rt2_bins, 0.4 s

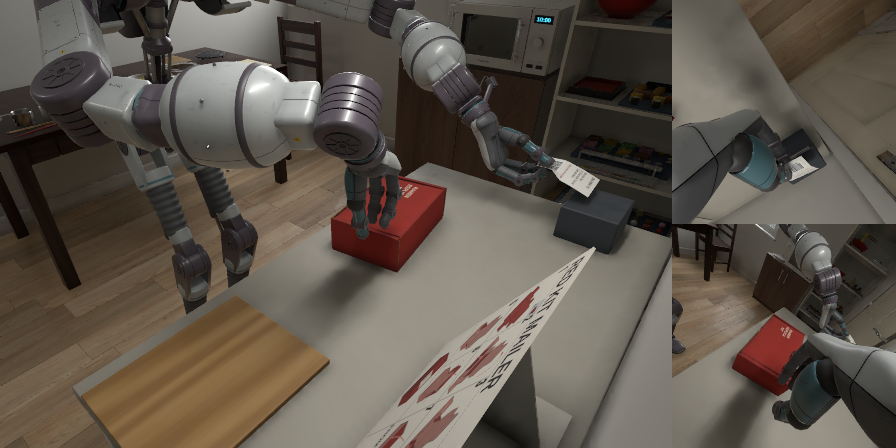R 835 -131 135, 0 -4 -100, -17 98 -4, 29, tips 21 33 153, 30 82 154, 6 83 154. L 969 298 126, 100 1 -5, 5 0 100, 0, tips 21 -51 153, 30 -66 155, 6 -68 154. Base. Camera 1247 -659 565, -57 61 -54, 74 67 -2

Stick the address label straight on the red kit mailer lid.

0 127 128 128 128 128 128 193 128 128 128 128 128 128 128 128 128 126 128 131 128 128 128 255 128 128 128 128 128 128 128 128 128 128 128 128
